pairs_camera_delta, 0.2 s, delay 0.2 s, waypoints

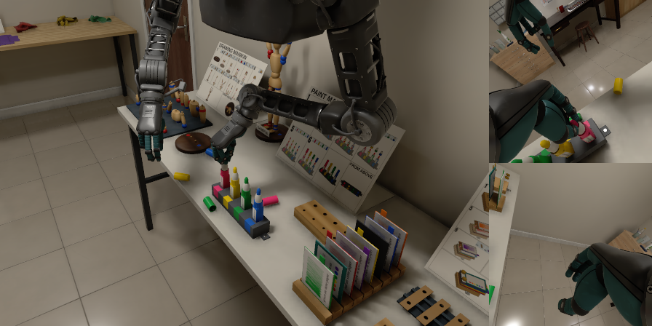R -249 -32 1080, -1 84 55, -5 55 -84, 40, tips 15 19 125, 23 74 125, 6 75 125, -10 40 66. L -62 -12 1189, 4 77 64, 88 -33 35, 0, tips 15 -37 124, 25 -55 126, 6 -49 124, -10 -43 56. Base. Camera 1585, 1 -84 -54

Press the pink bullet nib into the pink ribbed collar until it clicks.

R: position x=+1 y=+0 z=+0 rotation rx=-0.4 ry=+0.2 rz=-0.2 grip=+1 thumb thumb_x=+0 thumb_y=+0 thumb_z=+0 index index_x=+0 index_y=+0 index_z=+0 ring ring_x=+0 ring_y=+0 ring_z=+0 | L: position x=+3 y=+9 z=+4 rotation rx=-0.4 ry=+0.2 rz=-0.3 thumb thumb_x=+4 thumb_y=-14 thumb_z=-5 index index_x=-4 index_y=+13 index_z=-5 middle middle_x=+0 middle_y=+0 middle_z=+1 ring ring_x=+0 ring_y=+0 ring_z=+0 | base forward=+0 left=+0 turn_left=+0.0
